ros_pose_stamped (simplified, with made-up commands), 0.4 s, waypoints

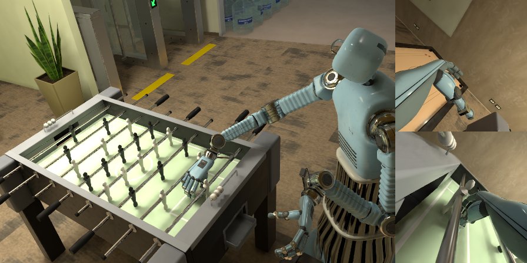R 705 -147 182, 9 1 -100, 73 68 7, 46, tips 17 58 127, 25 121 127, 6 120 127, -11 121 122, -27 123 106. L 486 316 401, 95 -15 -29, -10 -98 16, 108, tips 16 -23 126, 25 -155 127, 7 -155 127, -11 -156 122, -28 -156 103. Camera 718 1067 1393, -3 -81 -59, -99 12 -12
right_pose: {position: {x: 0.7047, y: -0.1470, z: 0.1822}, orientation: {x: 0.400, y: 0.916, z: 0.022, w: 0.041}}
right_gripper: {position: 0.0462}
right_thumb: {thumb_x: 0.0165, thumb_y: 0.0578, thumb_z: 0.1275}
right_index: {index_x: 0.0248, index_y: 0.1209, index_z: 0.1269}
right_middle: {middle_x: 0.0063, middle_y: 0.1201, middle_z: 0.1267}
right_ring: {ring_x: -0.0112, ring_y: 0.1206, ring_z: 0.1225}
right_little: {little_x: -0.0275, little_y: 0.1233, little_z: 0.1061}
left_pose: {position: {x: 0.4861, y: 0.3158, z: 0.4011}, orientation: {x: 0.803, y: 0.004, z: 0.589, w: 0.094}}
left_gripper: {position: 0.1080}
left_thumb: {thumb_x: 0.0161, thumb_y: -0.0229, thumb_z: 0.1263}
left_index: {index_x: 0.0249, index_y: -0.1553, index_z: 0.1273}
left_middle: {middle_x: 0.0065, middle_y: -0.1551, middle_z: 0.1273}
left_ring: {ring_x: -0.0114, ring_y: -0.1558, ring_z: 0.1225}
left_little: {little_x: -0.0280, little_y: -0.1557, little_z: 0.1031}

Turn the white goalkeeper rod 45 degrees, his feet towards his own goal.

right_pose: {position: {x: 0.7039, y: -0.1461, z: 0.2038}, orientation: {x: 0.399, y: 0.916, z: 0.022, w: 0.041}}
right_gripper: {position: 0.0459}
right_thumb: {thumb_x: 0.0165, thumb_y: 0.0579, thumb_z: 0.1274}
right_index: {index_x: 0.0248, index_y: 0.1204, index_z: 0.1269}
right_middle: {middle_x: 0.0063, middle_y: 0.1204, middle_z: 0.1267}
right_ring: {ring_x: -0.0111, ring_y: 0.1209, ring_z: 0.1225}
right_little: {little_x: -0.0275, little_y: 0.1236, little_z: 0.1062}
left_pose: {position: {x: 0.4860, y: 0.3156, z: 0.4012}, orientation: {x: 0.802, y: 0.004, z: 0.589, w: 0.094}}
